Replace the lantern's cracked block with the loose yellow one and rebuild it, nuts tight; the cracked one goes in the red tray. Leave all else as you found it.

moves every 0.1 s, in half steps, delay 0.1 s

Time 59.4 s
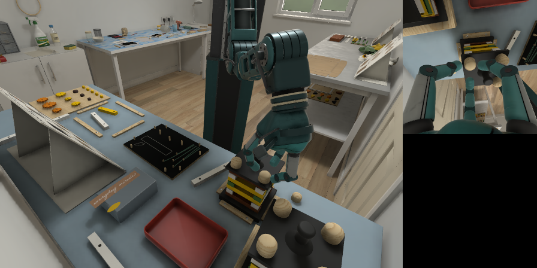C536 R541582333499599512470489595035t500474652i523513652m478513653e532543405

hold
Rt500510501i491495500m509495500
hold
hold
hold
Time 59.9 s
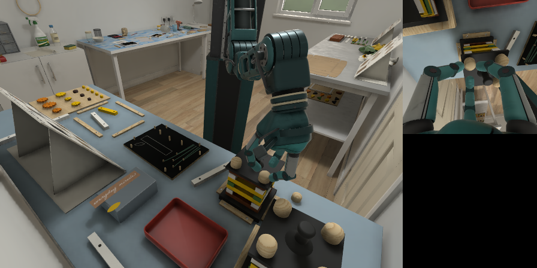C536 R541582333499599512470488595023t500481653i517510653m483510653e532543405

hold
hold
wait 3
R498508499500504500500
R497516501500508500500
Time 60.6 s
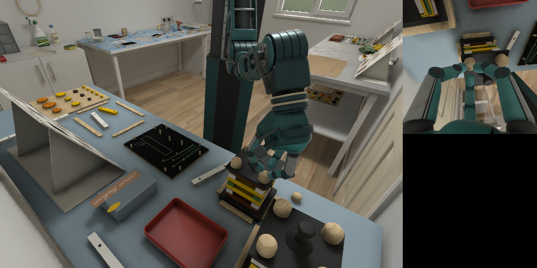C536 R541582333498599512470488595015t500484653i514508652m486508653e532543405

R497522503
R499522502500496500500
R499514502501458496500t500500499
R499510502503418491500
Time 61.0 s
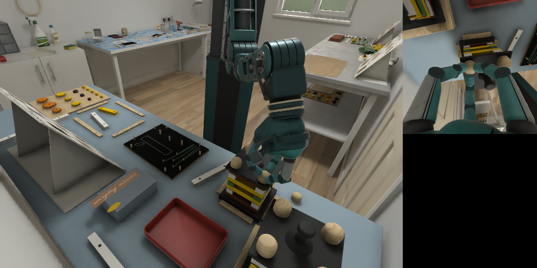C536 R541585333499599511472489595016t500484653i514508652m486508653e532544406

R497510501502398488500t500502498i499499500m502499499
R498508499503394486500t500505498i498499500m503498498
R500506500503394486500t500507498i496498500m505497497
R499504502503394486500t500508498i495497499m507496496
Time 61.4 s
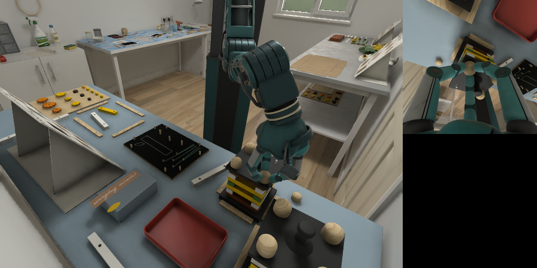C536 R541586333498599512418491556020t500482652i515509653m484509653e528539401

R497504501503396486500t500509498i493496498m509495496
R497504501503402486500
R498494499502438490500
R496486499501484496500t500501499i498499498m503499500
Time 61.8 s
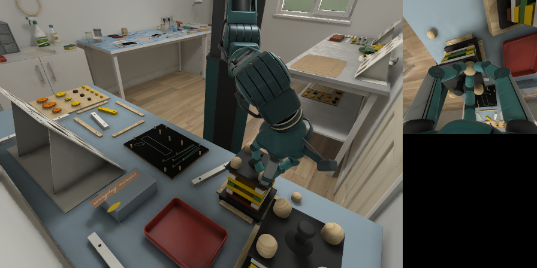C536 R541586333498599512401500484019t500483654i516509654m484509653e527529389

R496488499501538504500t500500498i496498496m503498500
R498496499500582511500t500498498i498499496
R501500503500600513500t500498500i500500499m499500501
R501500503497602514500t500499501i502501502
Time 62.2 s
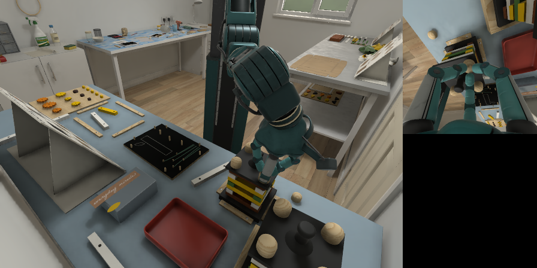C536 R540584332498599512400498505012t500485651i512507651m488507652e526532392

R502500501497604514500m498501500
R502500501498604512500
R502500501498602512500
R502502501498596512500
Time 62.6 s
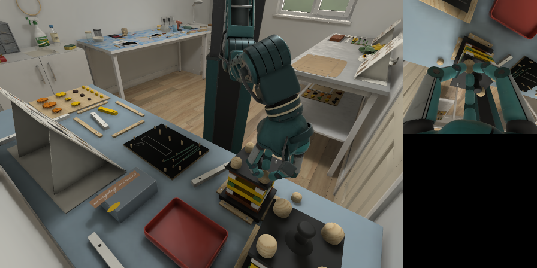C536 R540584333498599512433490574015t500484652i514508652m487508653e529541403

R502510501497560508500
R501518503499514502500
R499514502501460496500
R499510502503418491500t500501500m501499500
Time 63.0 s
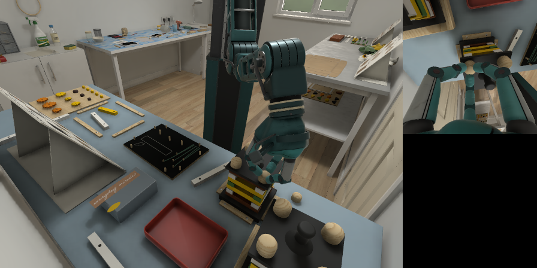C536 R541585333499599511472489595017t500484652i514508653m485508653e532544406

R499508502504398489500m503498499
R497508501503394486500t500502500i498499499m504497499
R497508501503392486500t500503500i497498499m506497498
R497508501503394486500m508496498
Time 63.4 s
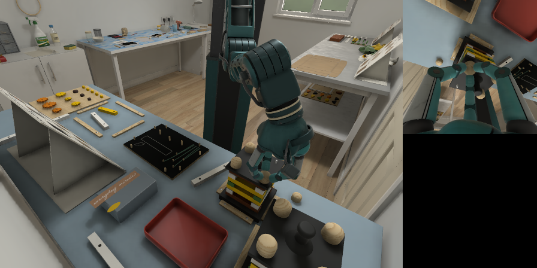C536 R541586333498599512418491557017t500483653i514508652m484509653e528539401

R497508501503394486500t500504499i497498500m509495497
R497508501503400486500
R498498499503436491500
R498490499504484495500
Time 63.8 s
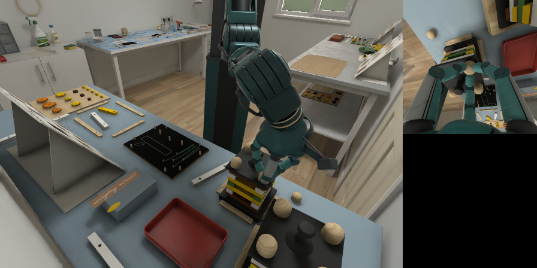C536 R541585333497599511401499484017t500483654i514508653m485509653e527529389

R498492499501538503500
R500496500499580508500t500500498i502501499m498501499
R501498503498598512500t500498499i502501500m494503500
R502500501498604512500t500496499m491505500
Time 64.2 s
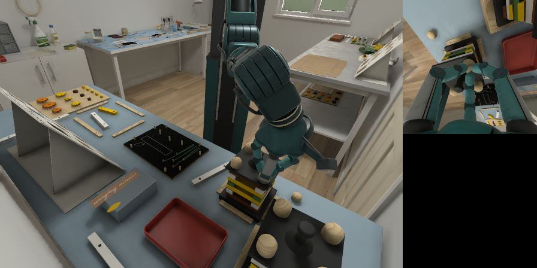C536 R540584333498599512400497505010t500486652i512507652m489506652e527532392

R503500499498604512500t500498501m497502501
R502500501498604512500t500500501m501500501
R502500501498602512500
R502500501498594512500m503498500
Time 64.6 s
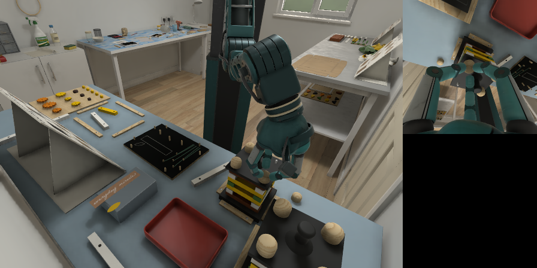C536 R540584333498599513434489574018t500483652i514508652m483510653e529541402

R502500501497560508500
R502500501499522504500
hold
hold
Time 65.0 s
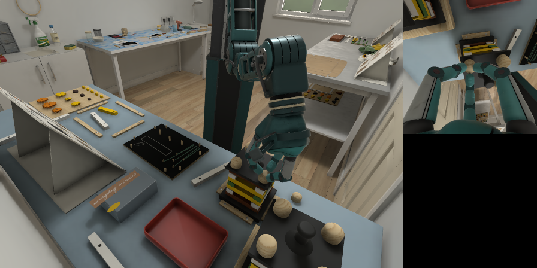C536 R541584333499599512474488596015t500484652i514508652m486508653e532543406

R499510502
R501518504501492498500
R501516504502458494500
R499510502502418490500
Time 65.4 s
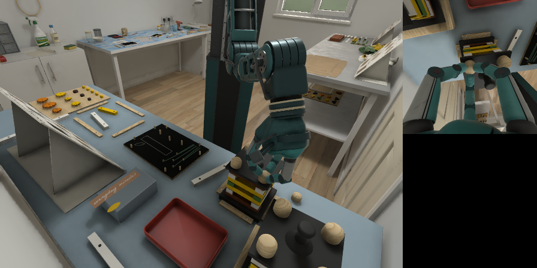C536 R541585333499599512471488595016t500484652i514508653m486508653e532543406

R497510501502398488500t500502500
R497510501503396486500t500503500i498499500m502499499
R497508501503394486500t500504499i497498499
R497508501503394486500t500505499m504498498
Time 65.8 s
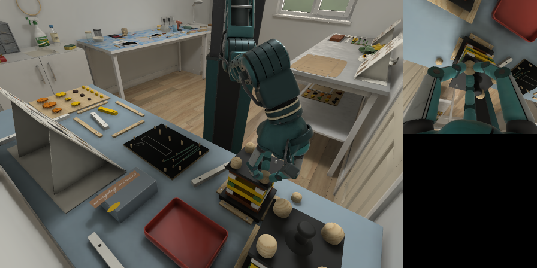C536 R541585333498599512418492556018t500483653i515508653m485509653e528540401

R497508501503394486500t500506498i496498499m505497498
R497506501505402487500
R500498500503438491500
R498490499503484497500
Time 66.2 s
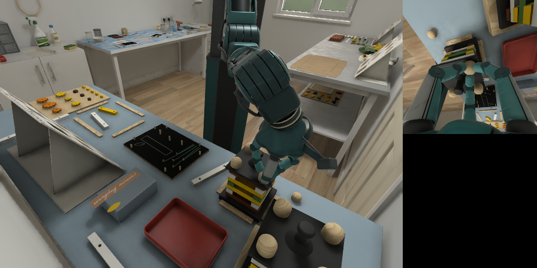C536 R541585333498599511400499492017t500483653i514508653m485509653e527529389

R498490499501538504500
R498494499498582510500t500498499i501500499m499500500
R501500503498600512500t500493501i502501500
R501500503498604512500t500492501
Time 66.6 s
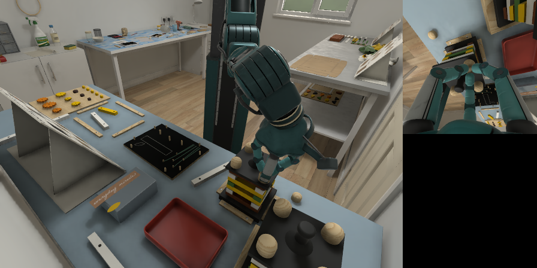C536 R540584332498599512400498505009t500488651i511507652m489507652e527532392

R502500501500604513500t500498501
R502500501500604513500t500502500
R502502501497602514500
R502502501498596512500
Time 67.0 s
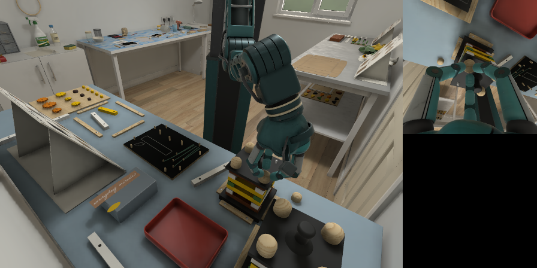C536 R540584333499599513433490574016t500482653i513508652m486508652e529541402

R501510503497560508500
R501518503499514502500
R499514502501460496500
R499510502503418491500m501499500
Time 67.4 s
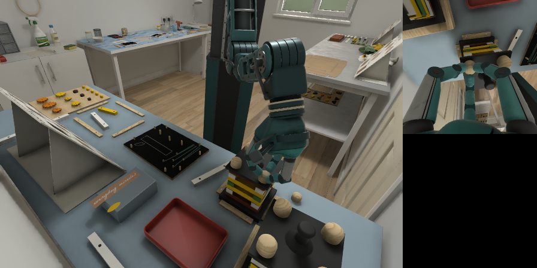C536 R541585333499599511472489595016t500484652i514508652m486508652e532544406

R499510502502398488500t500501500m502499500
R499508502503394486500i498499501m504498500
R499508502503392486500t500502501m505497500
R497508501503392486500i497498501m506496499
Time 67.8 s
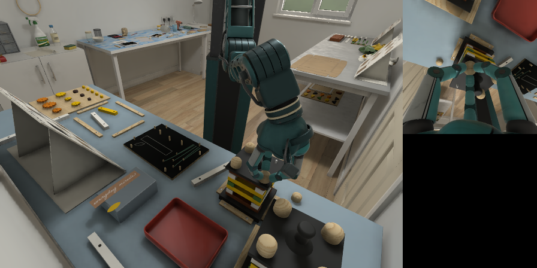C536 R541585333498599511418492557017t500483653i515508653m485509653e528540401

R497510501505394487500t500503500i497498500m507496497
R497508501505400487500
R499500502504436489500t500502498i501500499m502499498
R500492500502484494500t500503496i501501498m502499497
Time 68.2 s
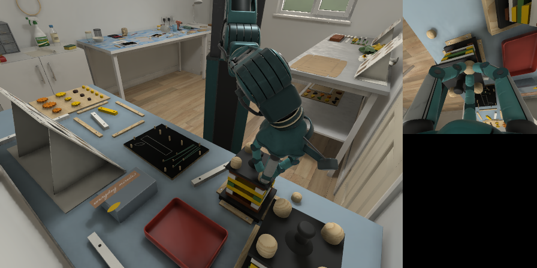C536 R541585333497599511401499484016t500483654i513508653m485508654e527529389

R500492500501538504500t500504495i502501497m502499496
R499494502498580510500t500504495m502499496
R501498504498600510500t500500501i500500501m499500500
R501498503498604510500t500498503m499501502
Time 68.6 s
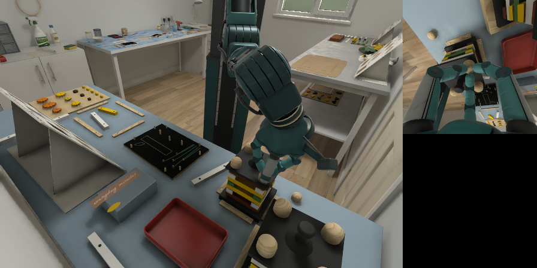C536 R540584332498599512400497505013t500487649i514508651m488507650e527532392

R502500501500604513500
R503502499500602513500m499500502
R502502501498602512500t500499501
R502500501498596512500
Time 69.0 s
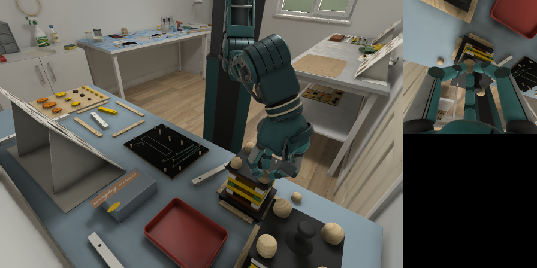C536 R540584333499599513433490573015t500485652i514508652m486508652e529541402

R502498501497560508500
R502500501499522504500
R500500500
hold
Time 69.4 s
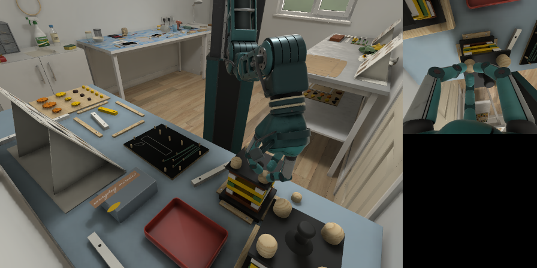C536 R541584333499599512474488596016t500484653i514508652m486508653e532543406

R500502500
R499510502
R499518504500492500500
R499514504502458494500
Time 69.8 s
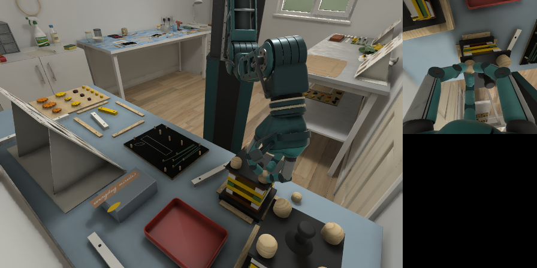C536 R541584333499599512474488596016t500484653i514508652m486508653e532543406

R499510504503418491500
R497510501502398488500t500502499i499499500m503499499
R497508501503394486500t500504498i498499500m504498499
R497508501503396486500t500505497i497498500m505497498
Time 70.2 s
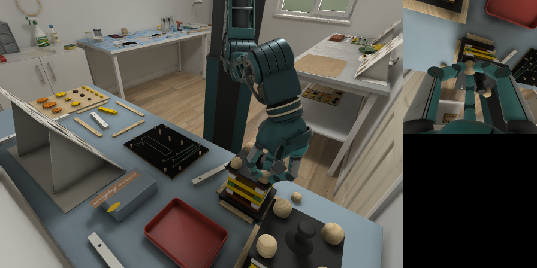C536 R541585333498599512437489577018t500482653i515508653m485509653e529541403

R499508502503396486500t500507497m506496498
R497508501503394486500t500508497i496498500m507496497
R498506499505402487500
R498498499503438491500
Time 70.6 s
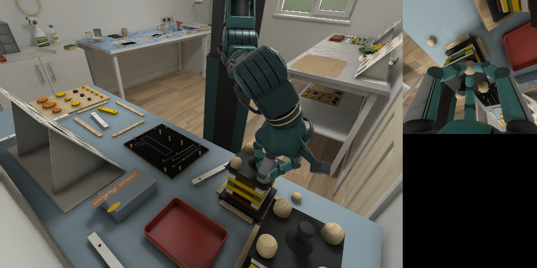C536 R541585333498599511400498501017t500484652i514508653m485509653e527532392

R498490499501484496500
R498492499501538504500t500499501i500500499m500500499
R500496500500580511500t500495502i501501498
R501498503500600513500i502501499m495503502
